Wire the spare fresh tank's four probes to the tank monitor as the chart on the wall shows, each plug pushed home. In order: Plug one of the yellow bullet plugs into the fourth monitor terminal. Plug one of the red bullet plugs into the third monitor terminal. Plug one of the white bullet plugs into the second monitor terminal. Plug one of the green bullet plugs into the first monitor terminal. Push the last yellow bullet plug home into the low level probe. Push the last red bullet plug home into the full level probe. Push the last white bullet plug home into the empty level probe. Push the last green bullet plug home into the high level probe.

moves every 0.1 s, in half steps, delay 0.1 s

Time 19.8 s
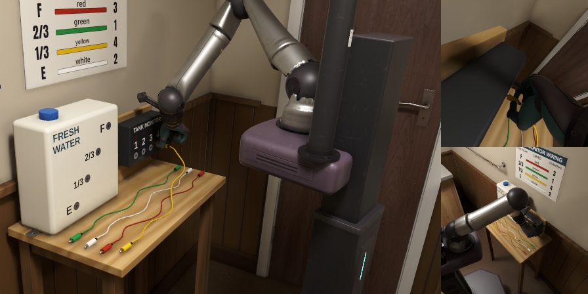C521 R465634590476597508532500595000t519536606i518557608m506545563r490543556l478542551e518514582

R498500501t501515492i503485490
Rt502517490i504483488
Rt503520488i505480485
Rt503523485i505478482
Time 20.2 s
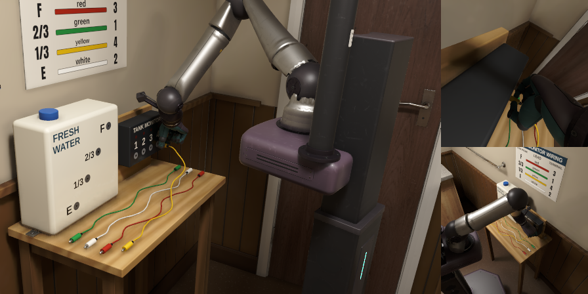C521 R465634591476597508532500595000t519536605i519557608m506545563r490543556l478542551e518514582

Rt504526482i506476480
R491498502
R484498504i507475479
R480498505
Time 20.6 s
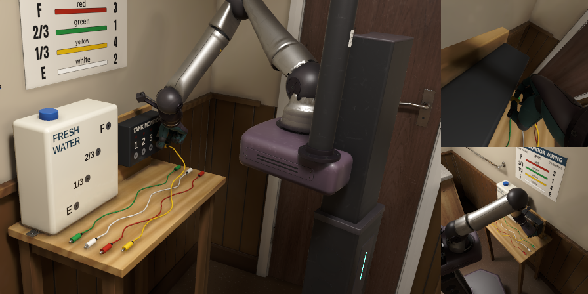C521 R464634591476597508532500595000t519537605i518557607m506545563r490543556l478542551e518515582

R477498506
hold
R484498504
Rt504526481i506474480
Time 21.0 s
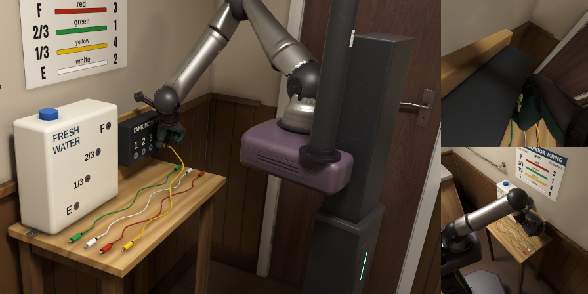C521 R463634591476597508533500594000t518537605i518558607m506545563r490543556l478542551e517515582

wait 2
R493498502t503519488i504480487
R500498500t501506497i501493497
R500498500t501499500i500501500
R500494500t501497500i500503500
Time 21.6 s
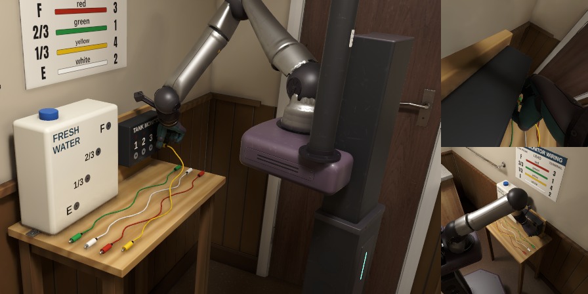C521 R463634591476597508533500594000t517537605i518558608m506545563r490543556l478542551e517515582

R502484499t500495500i499505499m500500501
R512474495t500493501i499505499m500499505r500498504l500500503
R533470485t500495501m500498507r500499504l501498505
R557472477t500498501i500501500m500498508r500498507l501497505
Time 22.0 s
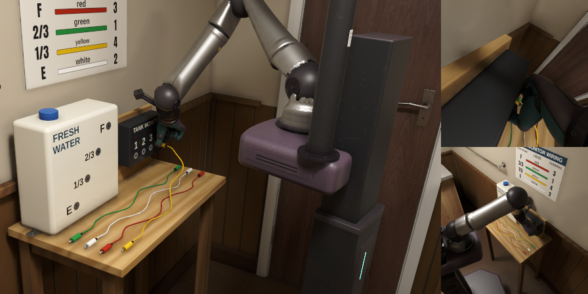C521 R464630591476597508532500595009t517530606i518565607m506544567r490541559l478541553e519512581

R574480467m500500506l501498504e535468495
R579486464r500499505l500500503
R559492475r500500502l500500502
R533496487m500500501r500500502l500500502
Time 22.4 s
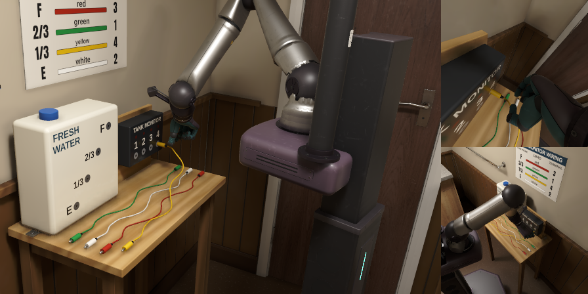C521 R476628585476597508532500595009t517530607i518564608m506544573r490540565l479540558e525506580

Rm500500501
Rm500500501
hold
R502500499500502500500t500494500i499506500
R507498496502512501500t498487501i498512500
